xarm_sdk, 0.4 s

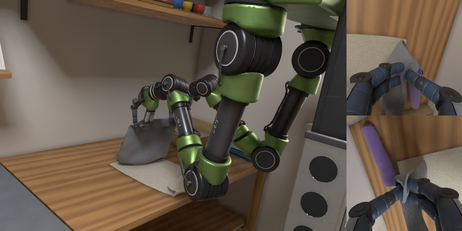R 555 -104 210, 43 0 -90, -90 11 -43, 0, tips 0 -6 142, 12 9 145, -12 7 144. L 557 97 210, 44 0 -90, 90 4 44, 1, tips 0 9 143, 12 -8 144, -12 -10 145. Base. Camera -284 892 533, 62 -75 -23, -74 -66 13
right.set_servo_cartesian([555.2, -103.7, 210.2, -154.6, 2.9, -95.7])
right.set_gripper_position(0)
right.move_thumb(0.0, -6.4, 142.4)
right.move_index(11.5, 9.2, 144.9)
right.move_middle(-11.5, 7.2, 144.1)
left.set_servo_cartesian([556.9, 96.6, 210.4, 154.2, 1.2, 92.2])
left.set_gripper_position(9)
left.move_thumb(0.0, 9.3, 142.7)
left.move_index(11.5, -8.3, 144.5)
left.move_middle(-11.5, -10.0, 144.8)
base.move(0.0, 0.0, 0.0)

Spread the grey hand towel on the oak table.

right.set_servo_cartesian([513.8, -103.1, 173.9, -159.4, 2.1, -95.9])
right.move_thumb(0.0, 11.2, 132.4)
right.move_index(11.5, -6.0, 138.1)
right.move_middle(-11.5, -6.1, 137.7)
left.set_servo_cartesian([515.5, 96.6, 174.3, 159.3, 0.7, 92.3])
left.set_gripper_position(0)
left.move_thumb(0.0, -9.7, 132.4)
left.move_index(11.5, 6.7, 137.4)
left.move_middle(-11.5, 6.1, 137.6)
base.move(0.0, -0.1, 0.0)
